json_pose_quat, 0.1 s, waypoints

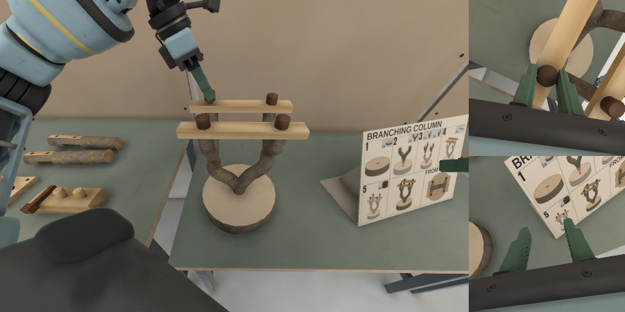R 556 -211 318, 66 20 -73, 30 -96 1, 44. L 513 276 369, 26 -27 -93, -72 -69 0, 26. Base. Head 29 42. Camera 215 41 503, 65 36 -67, 48 -87 0
{"right": {"position": [0.556, -0.211, 0.318], "rotation": [0.050, -0.919, -0.140, -0.365], "gripper": 0.044}, "left": {"position": [0.513, 0.276, 0.369], "rotation": [0.074, 0.902, -0.386, 0.175], "gripper": 0.026}, "base": [0.000, 0.000, 0.000], "head": [0.506, 0.733]}

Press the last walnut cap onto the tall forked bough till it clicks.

{"right": {"rotation": [0.051, -0.919, -0.142, -0.363], "gripper": 0.045}, "left": {"position": [0.512, 0.275, 0.358], "rotation": [0.071, 0.904, -0.385, 0.172], "gripper": 0.000}, "head": [0.502, 0.734]}
